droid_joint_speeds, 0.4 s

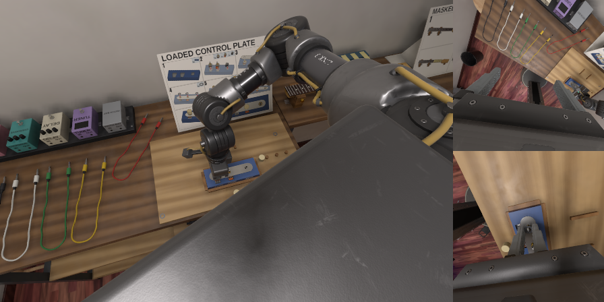R joints 71 30 -110 116 -65 -29 101, 373 -186 67, 2 6 -100, 94 -34 0, 16. L joints 134 20 -131 82 -74 43 143, 577 261 500, 0 0 -100, 0 -100 0, 110. Torso joints 918. Head -36 60. Camera 104 -39 747, 40 -29 -87, -58 -81 0

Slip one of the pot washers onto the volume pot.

[-0.09, 0.14, 0.03, 0.00, 0.22, -0.08, -0.25, 0.86, 0.00, 0.00, 0.00, 0.00, 0.00, 0.00, 0.00, 0.00, 0.000, 0.00, 0.00]
